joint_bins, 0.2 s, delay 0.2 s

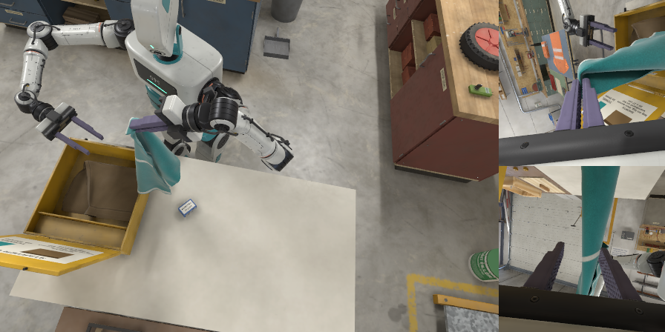R joints 86 51 -88 97 -15 53 -83, 448 -18 356, -14 97 -18, -99 -14 0, 58. L joints 130 68 -69 96 135 -84 -98, 381 208 630, 41 -76 -50, -24 44 -87, 4. Torso joints 397. Base. Camera 586 634 1330, -39 -17 -90, -60 79 11

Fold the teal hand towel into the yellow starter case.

128 128 128 128 128 128 128 116 128 128 128 128 128 128 128 0 128 128 128 128
